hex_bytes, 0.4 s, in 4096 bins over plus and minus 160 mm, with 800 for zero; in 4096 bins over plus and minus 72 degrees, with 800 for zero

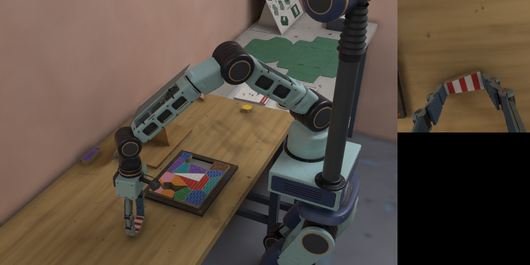R -197 1054 1173, 0 100 1, -26 1 -97, 70. Base. Camera 1086, 0 54 84, 100 1 0

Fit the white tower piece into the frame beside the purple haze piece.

86D6BC69D8007FE75A885800800800
